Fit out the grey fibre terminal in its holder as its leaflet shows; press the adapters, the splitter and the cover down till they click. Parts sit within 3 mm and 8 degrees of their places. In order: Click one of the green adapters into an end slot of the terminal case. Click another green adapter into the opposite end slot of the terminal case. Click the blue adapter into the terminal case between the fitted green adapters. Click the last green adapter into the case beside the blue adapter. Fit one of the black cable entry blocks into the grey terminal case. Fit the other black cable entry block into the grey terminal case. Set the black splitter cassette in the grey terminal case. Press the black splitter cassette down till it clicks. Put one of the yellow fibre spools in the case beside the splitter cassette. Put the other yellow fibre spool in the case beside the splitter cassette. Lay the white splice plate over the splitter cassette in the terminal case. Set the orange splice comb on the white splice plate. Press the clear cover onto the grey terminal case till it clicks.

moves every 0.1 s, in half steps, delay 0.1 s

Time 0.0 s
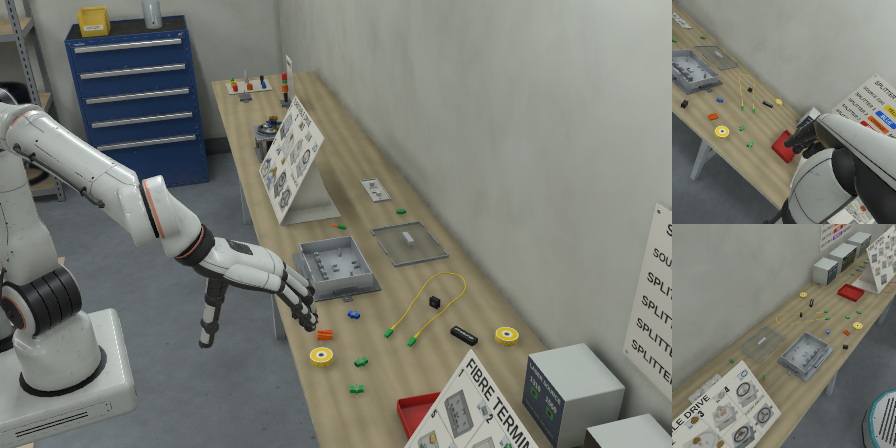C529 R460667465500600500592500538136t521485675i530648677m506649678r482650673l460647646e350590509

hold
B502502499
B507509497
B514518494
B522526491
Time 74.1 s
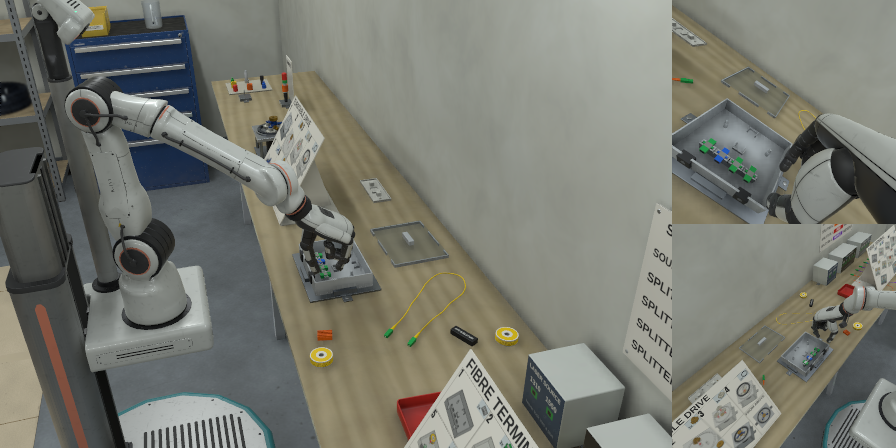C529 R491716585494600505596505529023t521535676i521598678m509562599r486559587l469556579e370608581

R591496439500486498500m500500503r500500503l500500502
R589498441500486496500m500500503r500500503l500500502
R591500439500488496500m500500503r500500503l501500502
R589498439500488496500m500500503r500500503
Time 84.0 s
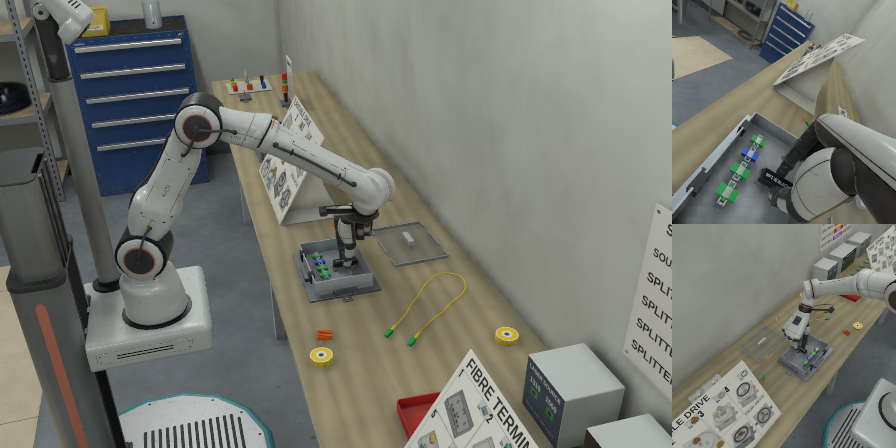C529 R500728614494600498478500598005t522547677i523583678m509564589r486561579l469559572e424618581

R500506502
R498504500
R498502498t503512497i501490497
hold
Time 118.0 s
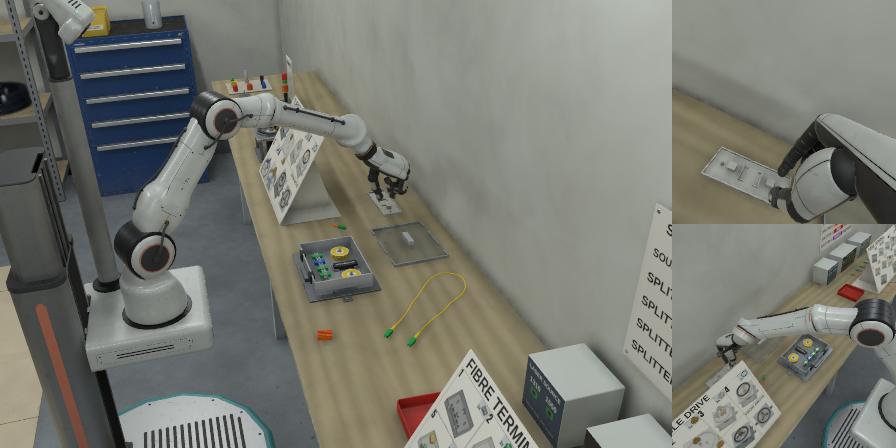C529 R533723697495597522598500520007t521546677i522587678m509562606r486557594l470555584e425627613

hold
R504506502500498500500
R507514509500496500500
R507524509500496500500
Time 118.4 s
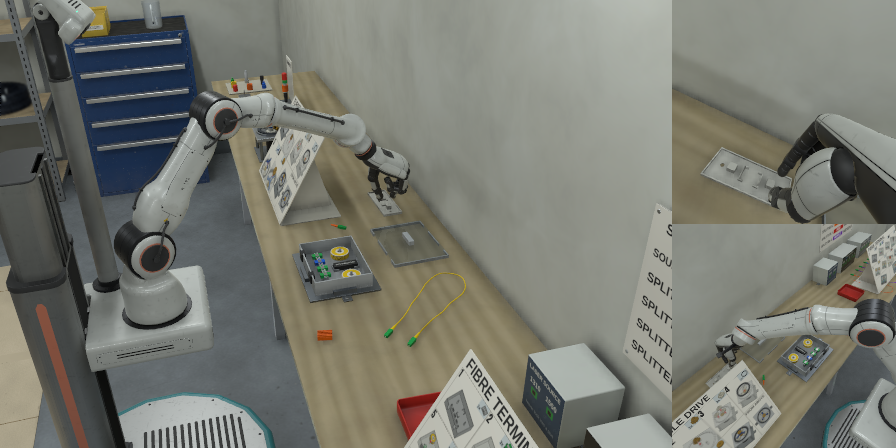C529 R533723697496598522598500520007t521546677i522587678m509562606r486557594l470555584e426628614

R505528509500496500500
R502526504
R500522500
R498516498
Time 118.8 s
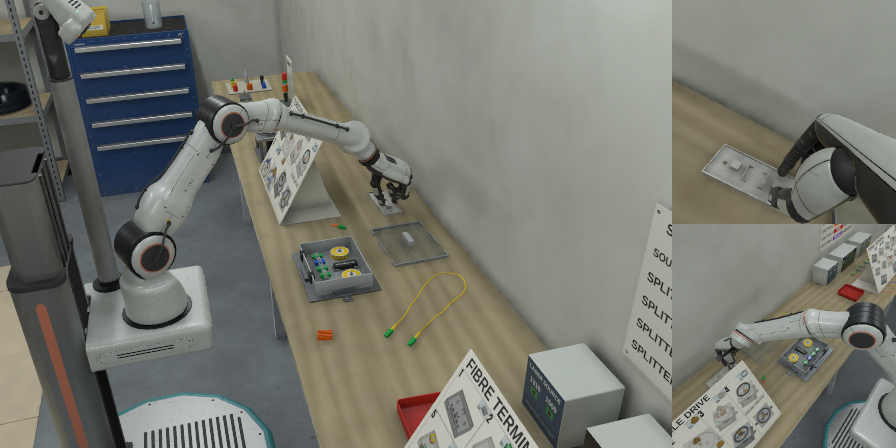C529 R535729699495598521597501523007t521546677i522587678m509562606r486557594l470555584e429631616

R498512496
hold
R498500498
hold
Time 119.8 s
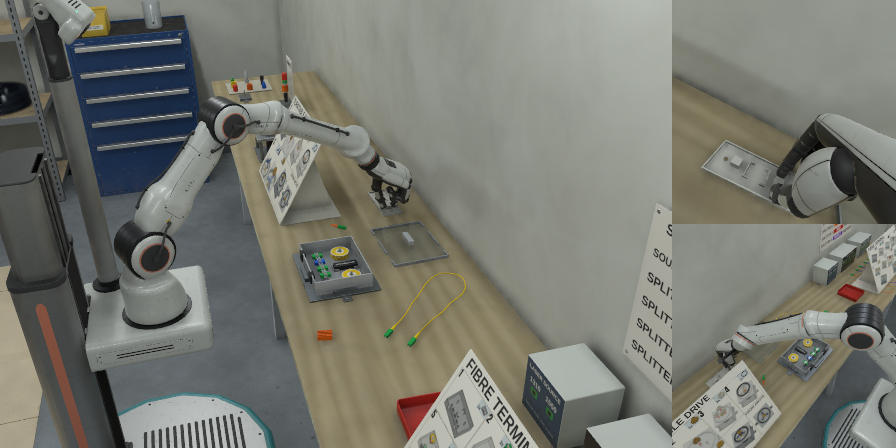C529 R535732699495598521597500523001t521550678i522583679m509562606r486557594l470555584e430632617

Rt501509497i502490497m500500496r500500497l500501497
Rt501512496i502485496m500499495r500500496l501500496
Rm500500495r500500496l501501496
Rt501513496m500500495r500500496l501501496
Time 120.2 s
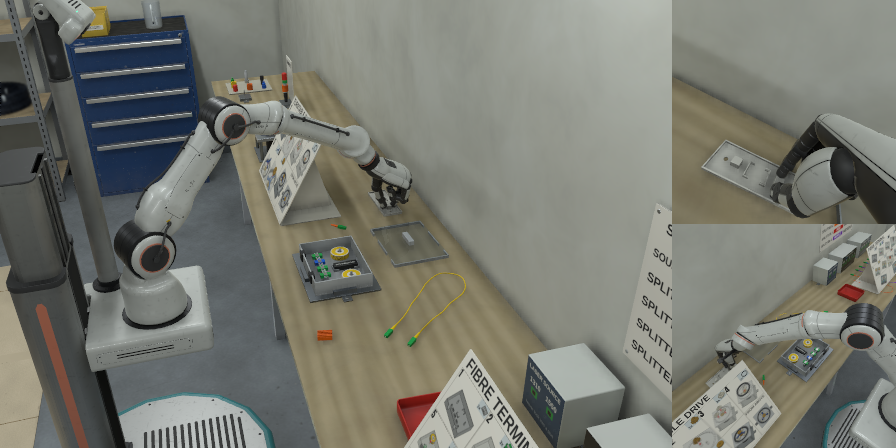C529 R535732699495598521597500523000t522552677i523582678m509562603r486557592l470556583e430632617

Rm500500496r500500496
Rm500500496r500501496l500501497
Rm500500496r500501496l500501497
Rm500500496r499501496l500501497
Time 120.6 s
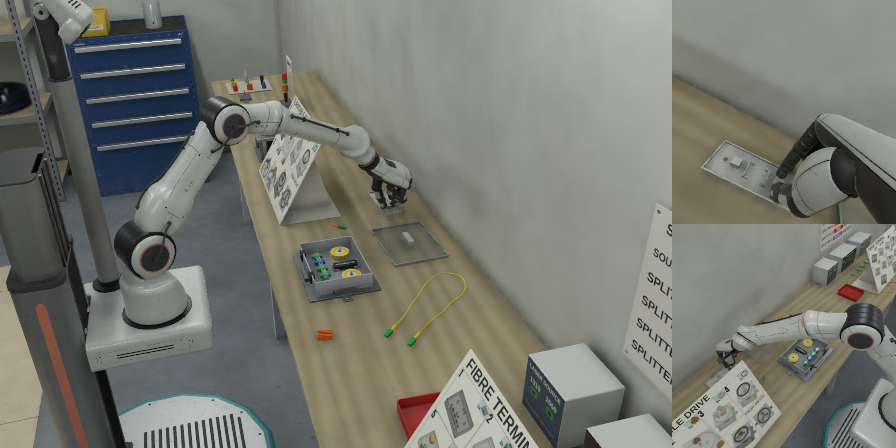C529 R535732699495598521597500523000t521552677i522582679m509562597r486557587l470557578e430632617

R498498498m500500496r499501496l500501497
R498490498i502487495m500500496l500501497
R498478498m500501497r500502498l500501498
R499460494t501509497i502491497m500501497r500502498
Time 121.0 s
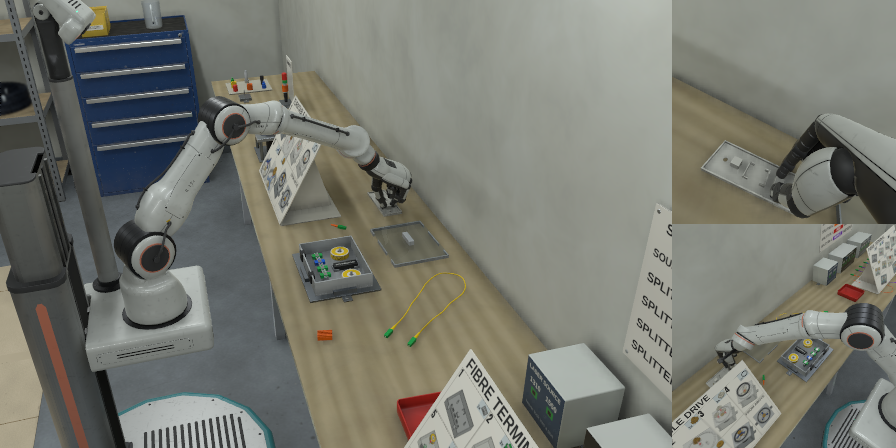C529 R535731699495598521597500523000t521552677i522581679m509562591r486558581l469559573e429632616

R495446485t500506498i501494498m500501499r500502499
R486440458502500500500m500500501r500501500l501500501
R475446431m500500502r500500501l501499502
R469460412502500502500t501507498m500500502
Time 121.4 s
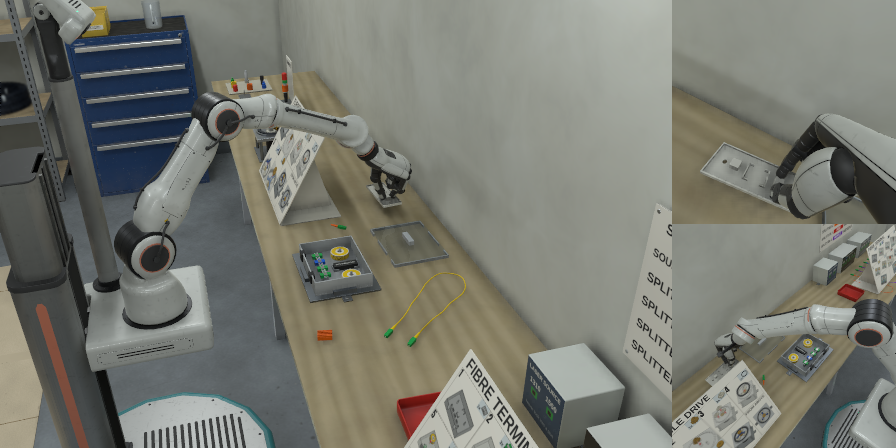C529 R534722695495598522597500523000t521551677i523582678m510564590r486560580l469559573e425627612

R468476404502500502500t501508498i501492498m500500501
R466486398502500502500t501510497i501491497m500500499r499501499l500501499
R464490398t502511497i502489497
R464494400t502512496i502488496
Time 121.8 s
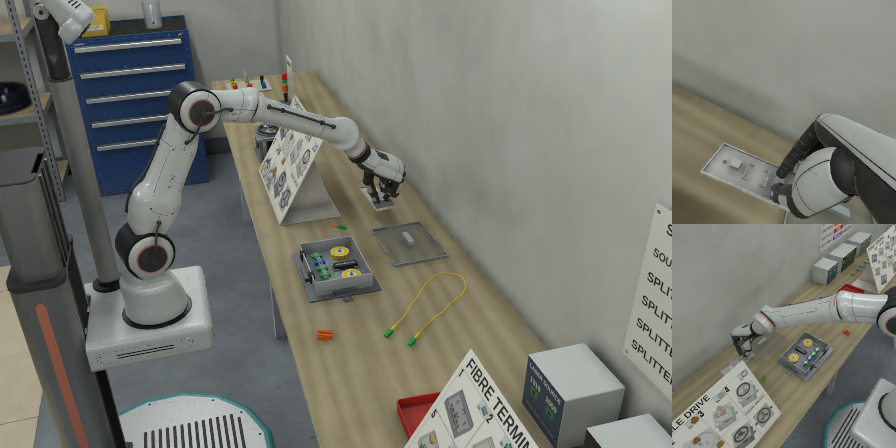C529 R527715675496597524597499522000t521551677i522582678m510563591r486560581l469559574e415617600

R464498398502498504500t502513496i502487496m500500499r500501499l500500499
R466500398
R466500400
R464498400500500502500
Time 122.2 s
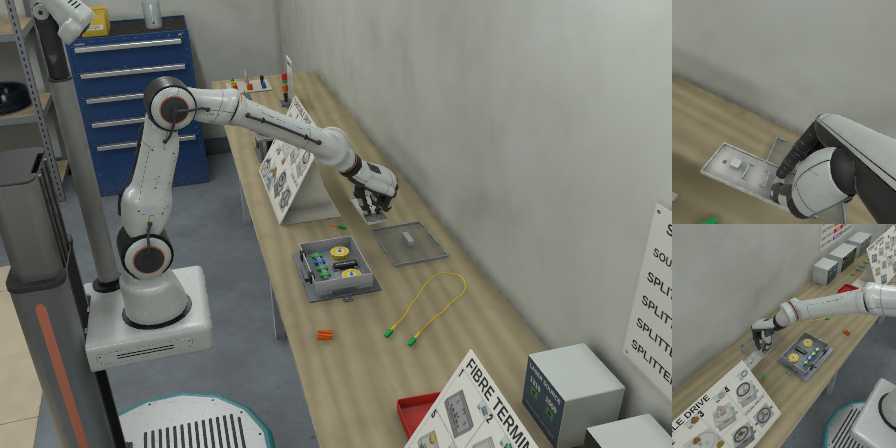C529 R520715656495597525597499523000t521552677i523581678m510564590r486561580l469559573e405611590

R464498398502500502500
R466500400
R466500400500500504500
R464500400502500504500
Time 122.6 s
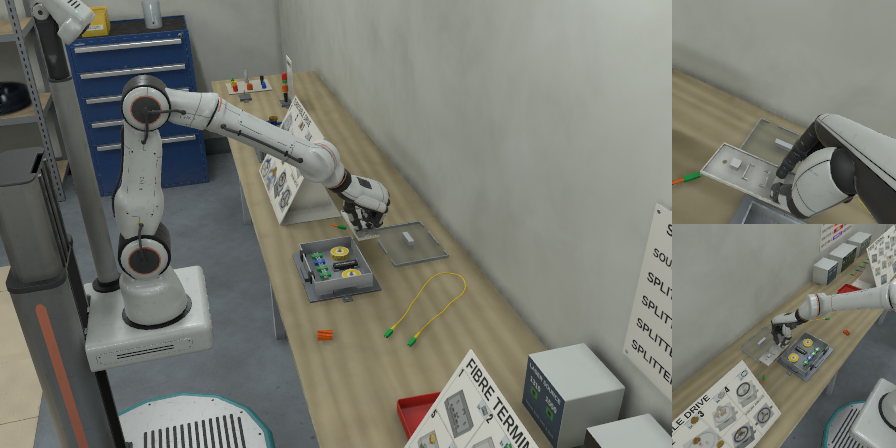C529 R512715632495596527597499523000t521552677i523581678m510564590r486561580l468559572e394608583

R464500400
R468500404
R471504416
R482512446
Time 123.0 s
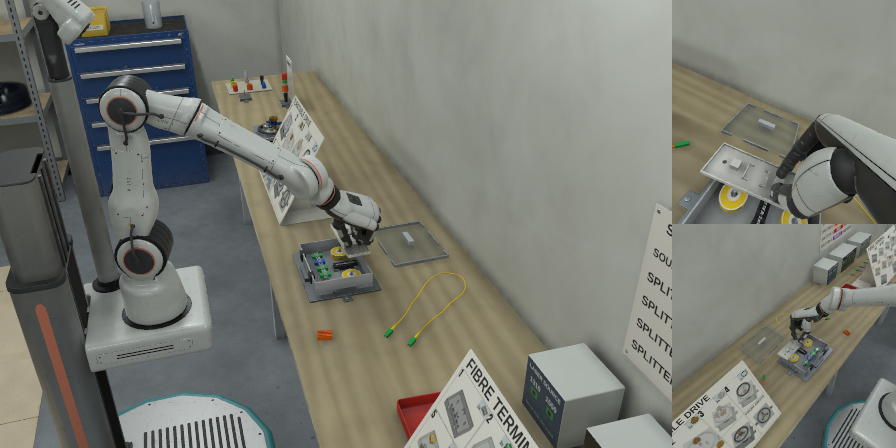C529 R505715611494596528598499522000t521552677i523581678m510564590r486561580l468559572e386607580

R491520473
R497516492500500502500
R498506498t501509497i501491497r500500499
Rt501506498i501494498
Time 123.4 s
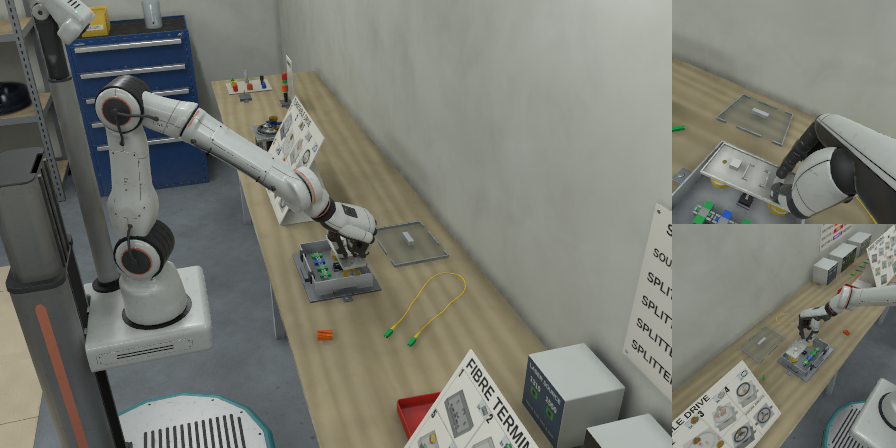C529 R502718603493596528597500522000t521552677i523581678m510564590r486561580l468559572e386607580

Rm499500501r500499501l501499501
Rm499500502r500499502l501499502
hold
R500500502
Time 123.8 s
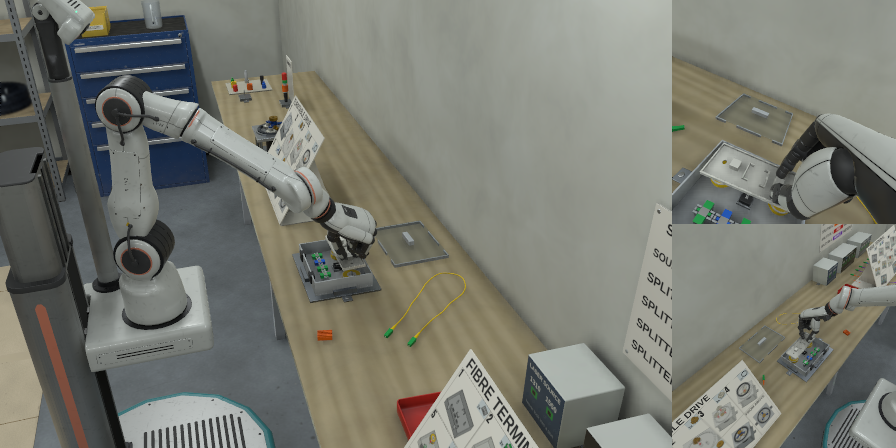C529 R502718603493596528597500522001t521551677i523582678m509564590r486561580l469559573e386607580

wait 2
R498500500
hold
Rm500499501r500500501l501500501
R498502500
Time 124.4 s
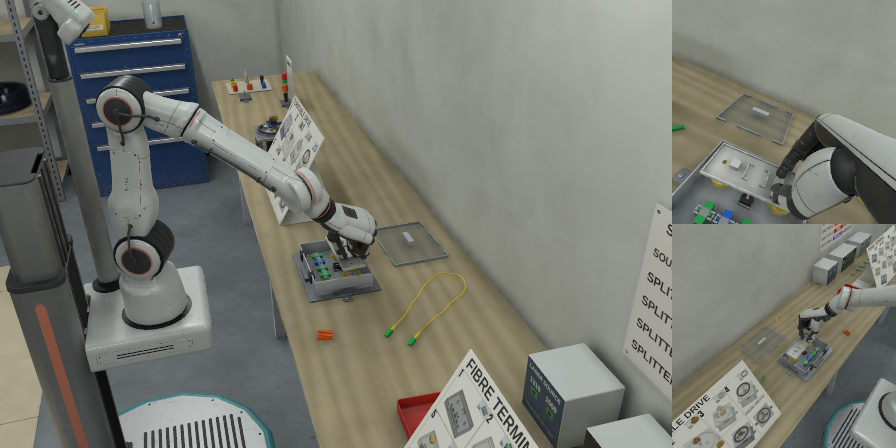C529 R502718603493596528597500522000t521551676i523582678m509564591r486560581l469558574e386607580

R498506500496502500500
R496510500494504499500
R496512500496506500500t502507498
R496510500m500501500r500500499
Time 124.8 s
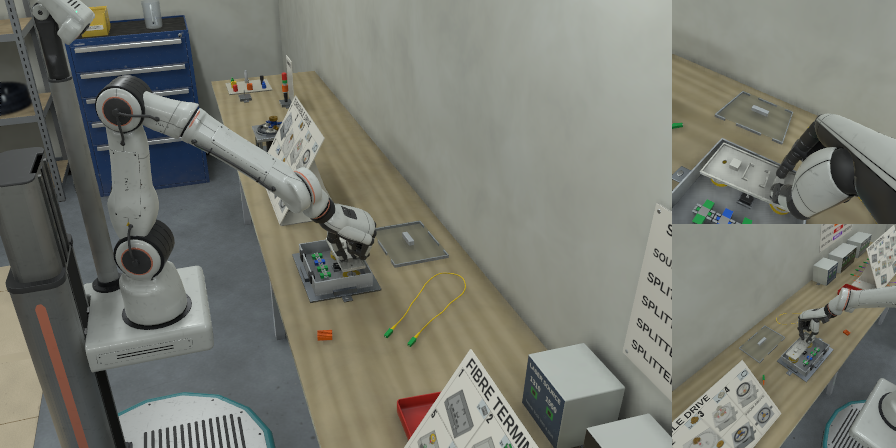C529 R502720603494596526598501521000t521551676i523582678m509563592r486560583l469558575e386607580

R498502500498502500500
Rl500500499
hold
hold
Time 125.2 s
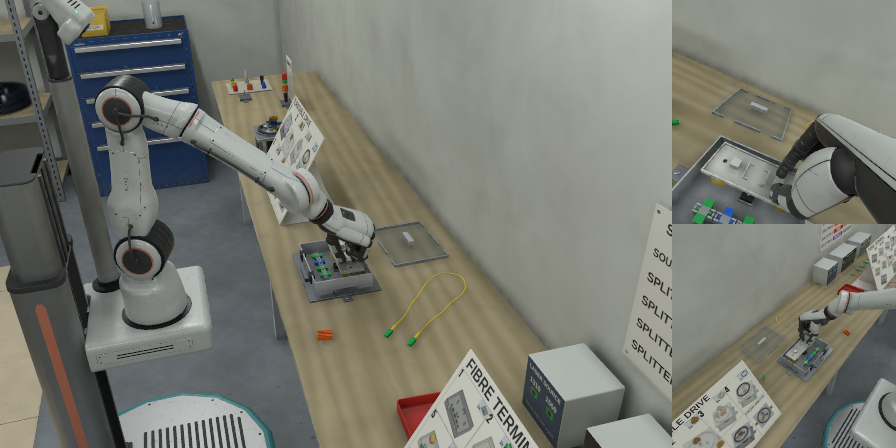C529 R502721603494597524598501519000t522551677i523582678m509563592r486560582l469558574e385607580

R500502498500498500500
R502508498500496500500
R502510500
R500510500
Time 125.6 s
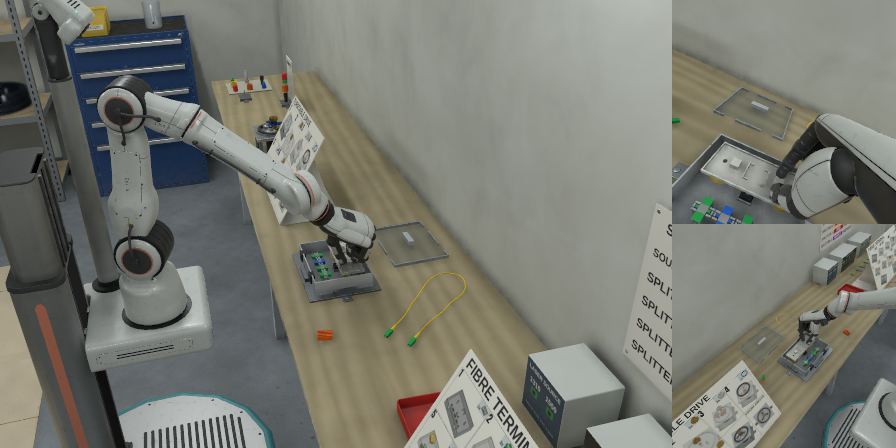C529 R502722603494597524598501520000t522551677i523582678m509563592r486560582l469558574e386607580

R500508500
R500508498
R498510498
R498512500
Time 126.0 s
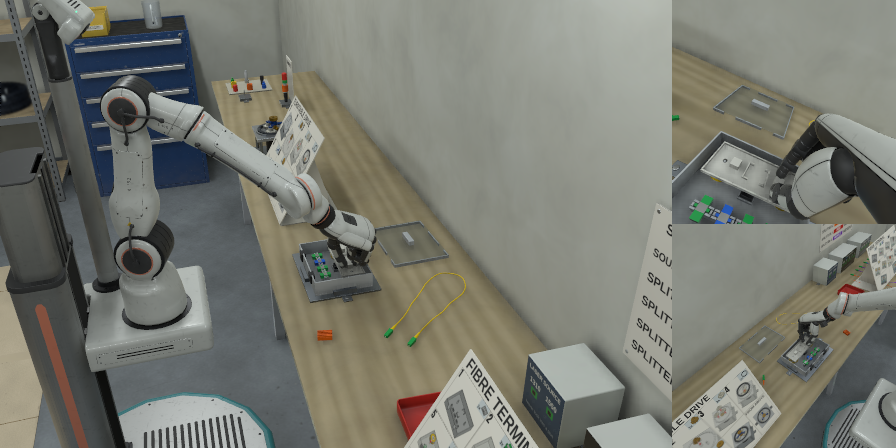C529 R502724603494597524598501520000t522551677i523582678m509563592r486560582l469558574e388607580

R498508500
hold
Rt501508498i501493498m500500499
Ri501492498r499501499l501501499
Rt501507498i501494498m500500499l500501499
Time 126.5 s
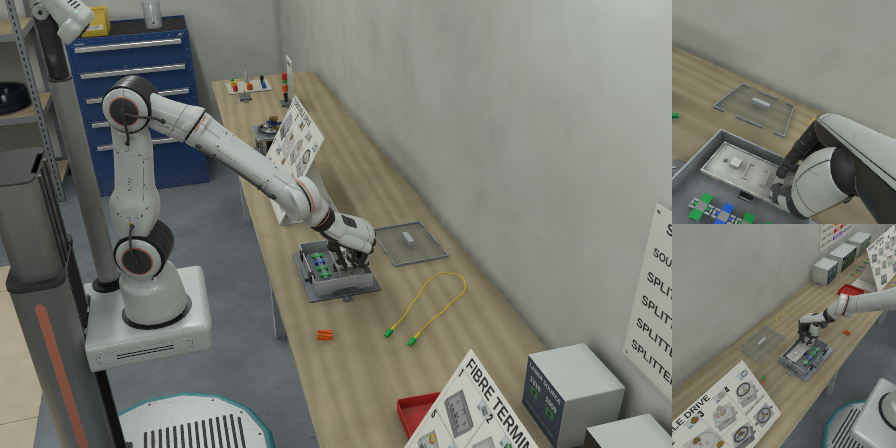C529 R502726603494597524598501520000t522551677i523582678m509563591r486560582l469558574e389607580

Rt500502499i500498499r500500499l500499500
R500500500t500499500i500501500m500500501r501499501l500499501
R500498500t500499500i500502500
R500496500t500498500i500502500
R498488500t500498500i499503500
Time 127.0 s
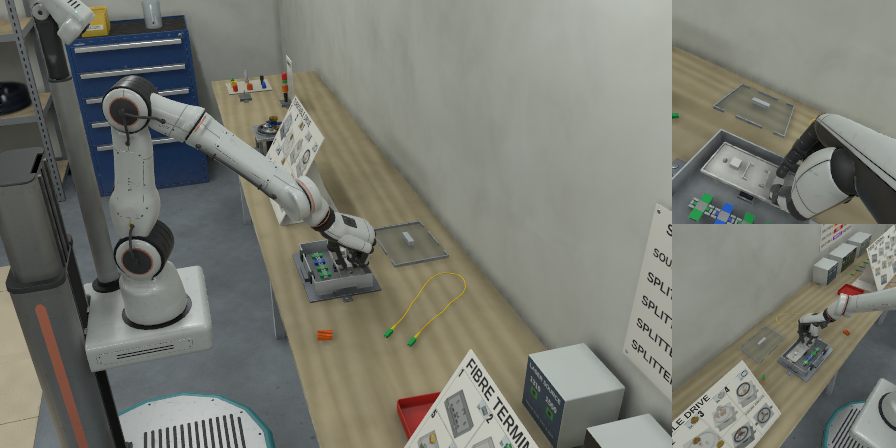C529 R502726603494597524598501520003t522549677i523583678m509563592r486560582l469558574e389608580

R498478498500498500500t500495500i499506500m500499502r500500502l501499501
R498466484500490500500t500490500i499511500m500500503r500498506l500500504
R495460469498480500500t500488500i499513500m500497506r499498506l501499505
R490466457498470500500t500491500m500497507r499500505
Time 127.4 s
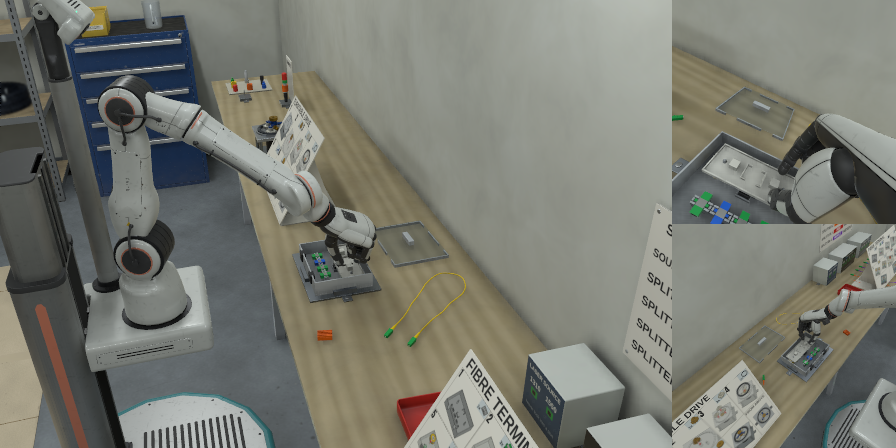C529 R502720601493597524597501525015t522541677i522592678m509563595r487558586l469558577e387607580

R490480447498466500500m500498506r500500503l500500502
R490488441498464500500r500500503l500500502
R488490440496462498500m500501503r500500503l500500502
R486494440496462498500r500500503l501500502
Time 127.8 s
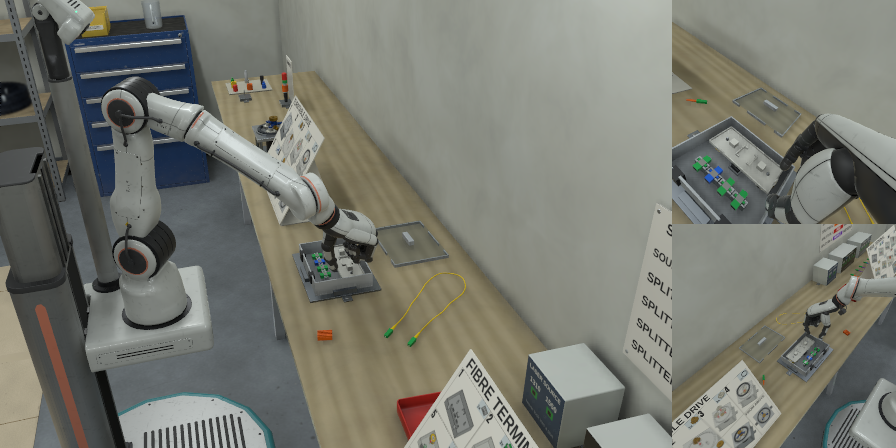C529 R499716589489598519587500549024t522535677i522599678m509560602r486558591l469557581e390608578

R486496440498462500500m500501503r500499502l501500502
R486498440498462500500
R486500440498464500500m499501502r500499501l500499502
R486500440498464500500
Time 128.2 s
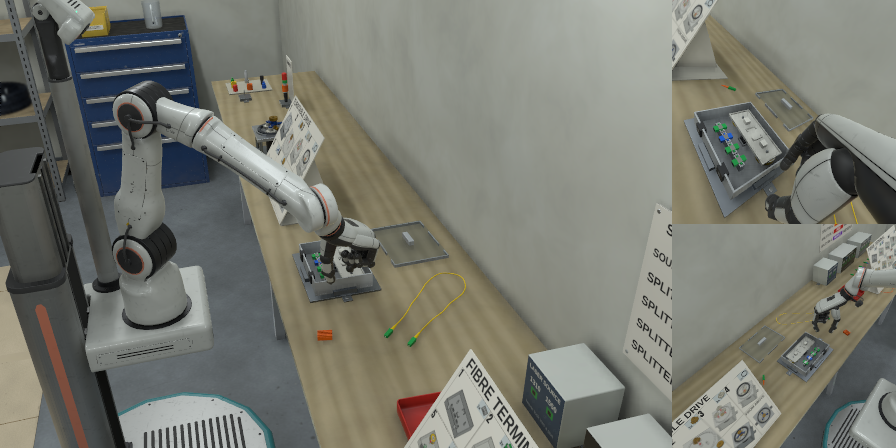C529 R496715576487598513570499572024t522534677i522599678m509561605r486557593l470557583e397609574

R486502440498462500500
R486502440496462500500l501500501
R486504442498462500500
R486508442498462498500
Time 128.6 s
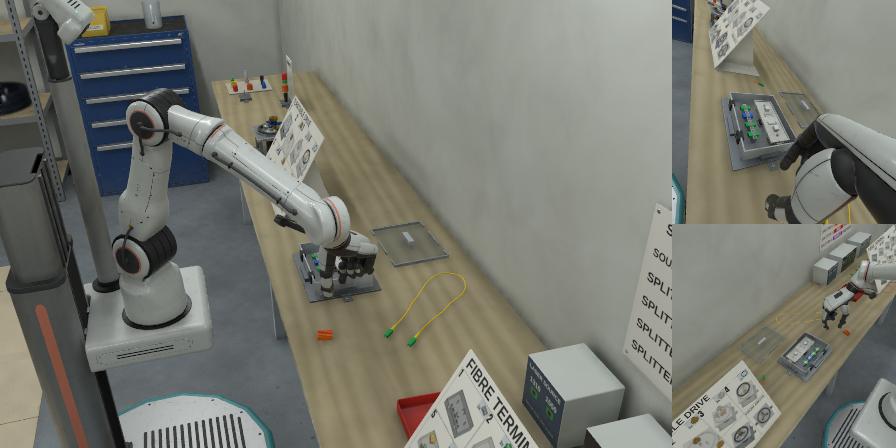C529 R493716563487599507547500588025t522534677i522599678m509561605r486557594l470556585e405611569

R486512440498464498500
R486514442498464498500
R486520446498464500500
R487524450498464500500
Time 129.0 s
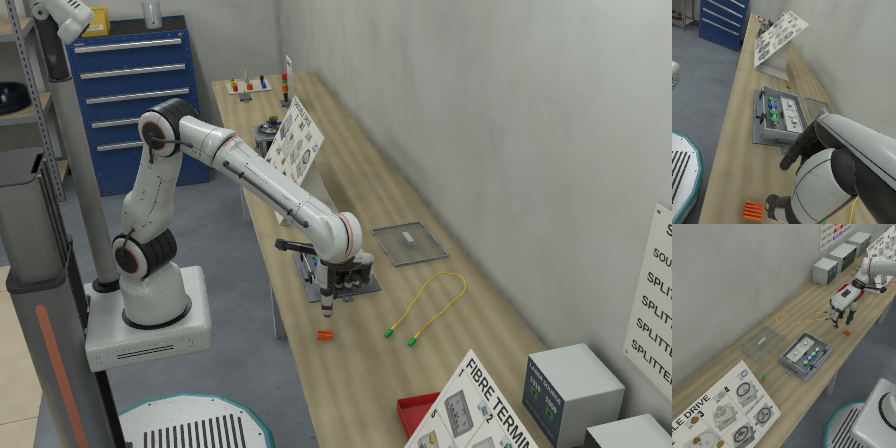C529 R490718550489599503521499598025t522534677i522599678m509561605r486557594l470556585e412615562

R488526457500468498500
R493522471500478500500
R496516483498486500500
R497508494498492500500
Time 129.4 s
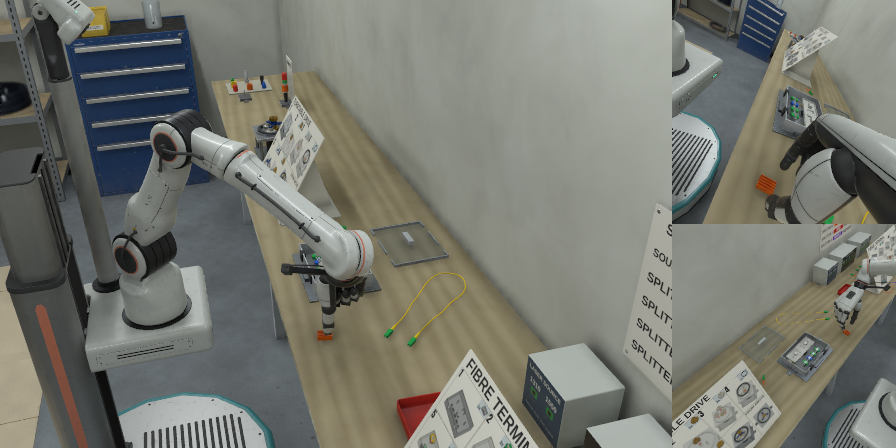C529 R488723542490599501501499600025t522534677i522599678m509561605r486557594l470556585e419619557

hold
hold
hold
hold
R491510507
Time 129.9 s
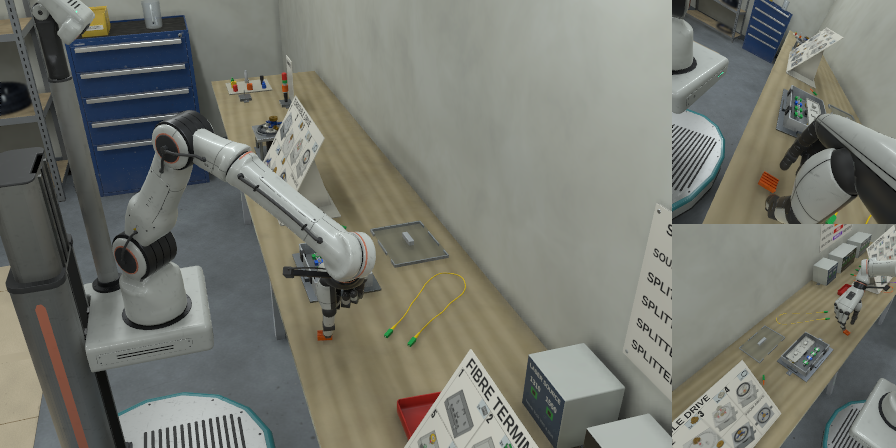C529 R488724542490600500498500600025t522534677i522599678m509561605r486557594l470556585e419620557

R484522514
R487530513
R493532505
R498526502
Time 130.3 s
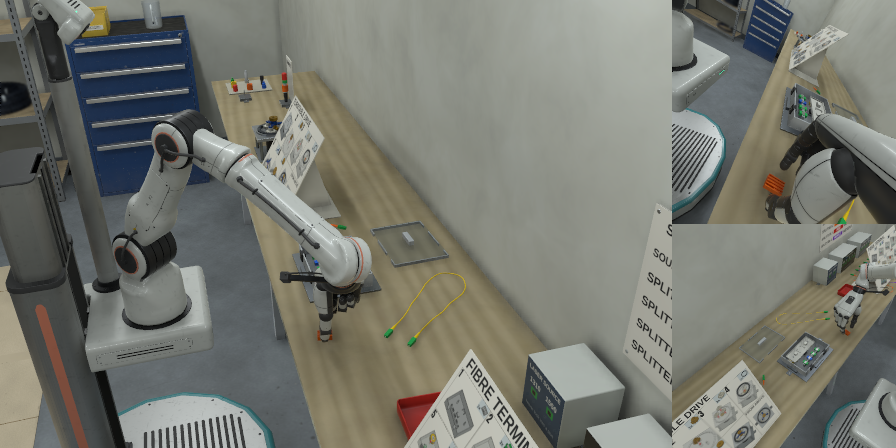C529 R486729544490599500498500600025t522534677i522599678m509561605r486557594l470556585e419619557

R498516500
R498506502
hold
hold
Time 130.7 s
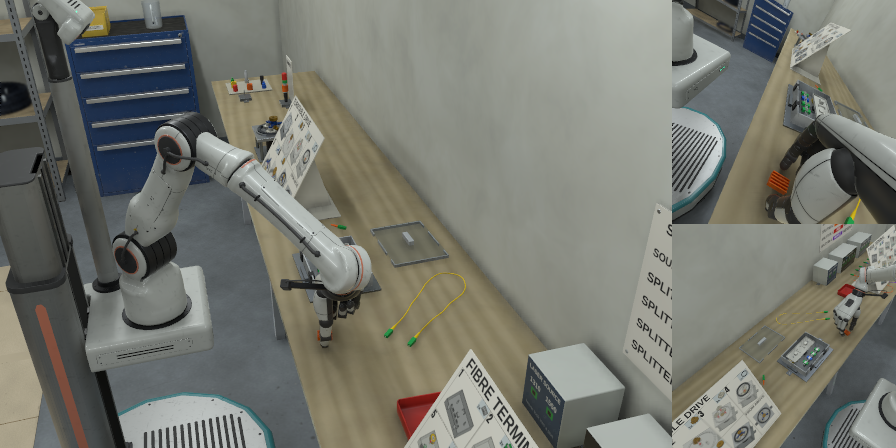C529 R486733544490599500498500600025t522534677i522599678m509561605r486557594l470556585e421620556

R498498500
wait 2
Rt500505500i500495500
hold
Rt500505500i500495500
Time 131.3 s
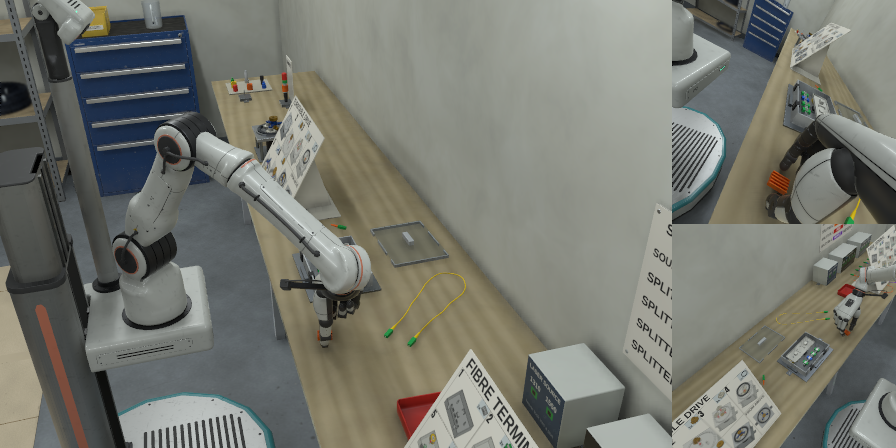C529 R486733544490600500498500600021t522537677i522597678m509561605r486557594l470556585e420620557

Rt500504500i500494500
Rt500504500
Rt500504500i500494500
Rt499504500i500494500
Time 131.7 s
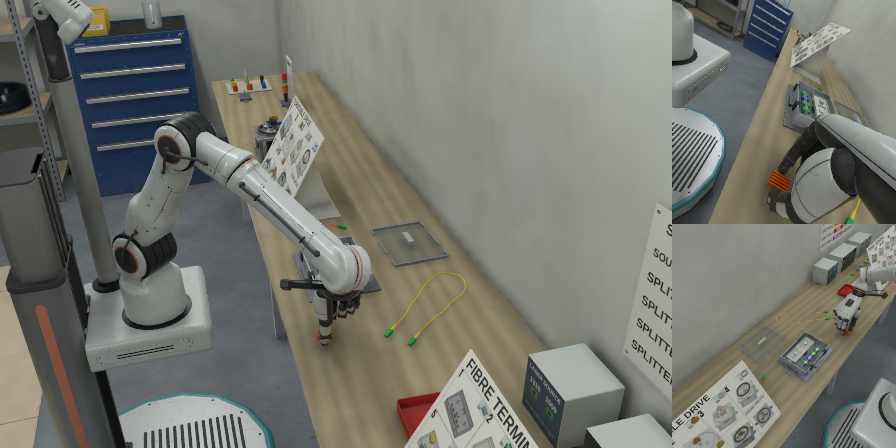C529 R486733544490600500498500600012t522542677i522591678m509561605r486557594l470556585e420620557

Rt499504500i500494500
Rt499504500i500494500
Rt500501499i500497499
Rt501505498i501494497m500500498r500500498l500500498
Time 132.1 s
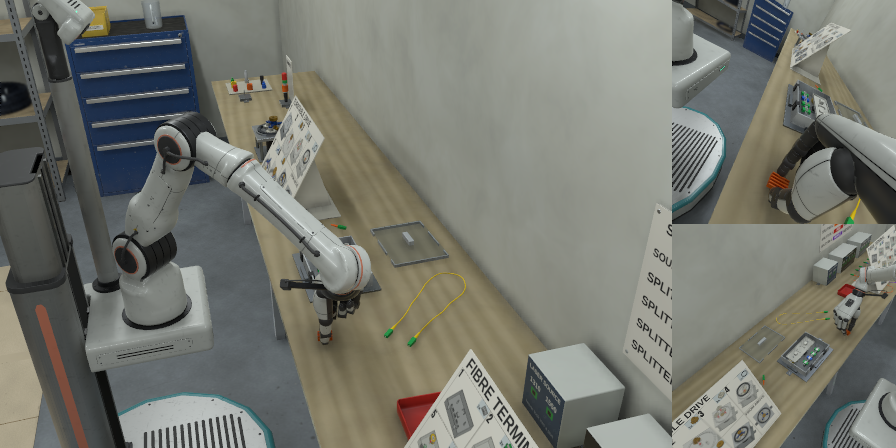C529 R486733544490600500498500600007t521545677i522585679m509562606r486557594l470556585e420620557

Rt501509497i501491496m500499495r500500496l500500496
Rt501511497m500500495r500500496l501500496
Ri501492498m500500495r500500496l501501496
Rm500500495r500500496l501501496
